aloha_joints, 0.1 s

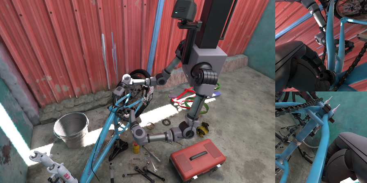R joints 25 -5 67 -128 63 103, 595 15 446, 26 34 -90, 39 82 42, 0, tips 13 39 123, 21 49 125, 5 49 124, -11 41 60, -27 38 55. L joints 7 21 77 -60 69 1, 541 212 543, 89 -45 0, 45 88 -17, 20, tips 15 -28 125, 22 -65 125, 5 -63 124, -11 -40 66, -27 -37 60. Torso joints 102. Base. Camera 444 940 1335, -2 -77 -64, -100 1 1
[0.128, 0.371, 1.350, -1.056, 1.203, 0.009, 0.21, 0.015, -0.028, 0.125, 0.022, -0.065, 0.125, 0.005, -0.063, 0.124, -0.011, -0.040, 0.066, -0.027, -0.037, 0.060, 0.441, -0.090, 1.162, -2.226, 1.101, 1.795, 0.00, 0.013, 0.039, 0.123, 0.021, 0.049, 0.125, 0.005, 0.049, 0.124, -0.011, 0.041, 0.060, -0.027, 0.038, 0.055, 0.102, 0.000, 0.000, 0.000]

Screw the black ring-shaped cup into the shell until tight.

[0.150, 0.437, 1.470, -1.373, 1.157, -0.101, 0.22, 0.015, -0.030, 0.124, 0.022, -0.064, 0.125, 0.005, -0.068, 0.128, -0.011, -0.040, 0.066, -0.027, -0.038, 0.060, 0.442, -0.090, 1.163, -2.228, 1.099, 1.788, 0.01, 0.014, 0.042, 0.122, 0.021, 0.052, 0.125, 0.005, 0.048, 0.124, -0.011, 0.041, 0.060, -0.027, 0.038, 0.055, 0.102, 0.000, 0.000, 0.000]
